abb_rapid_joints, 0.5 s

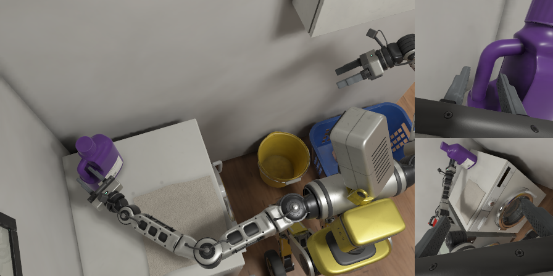R joints 103 36 -43 99 -60 81 43, 358 -36 379, 10 85 -52, 66 -45 -60, 110. L joints 98 104 -102 61 23 11 -113, 376 835 162, 85 53 0, 53 -85 0, 42. Torso joints 290. Camera -172 550 1475, 39 -11 -92, -30 -95 -2
T_ROB_R: MoveAbsJ [103.0,36.0,-43.5,98.6,-59.9,81.2,42.6], vmax, fine, tool0;
T_ROB_R: g_MoveTo 110.0;
T_ROB_L: MoveAbsJ [98.4,103.5,-101.7,61.0,22.8,10.8,-113.2], vmax, fine, tool0;
T_ROB_L: g_MoveTo 42.1;
Set_torso [289.5];

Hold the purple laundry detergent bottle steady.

T_ROB_R: MoveAbsJ [103.0,36.0,-43.5,98.6,-59.9,81.3,42.5], vmax, fine, tool0;
T_ROB_L: MoveAbsJ [99.1,97.5,-104.4,52.5,24.4,13.5,-112.6], vmax, fine, tool0;
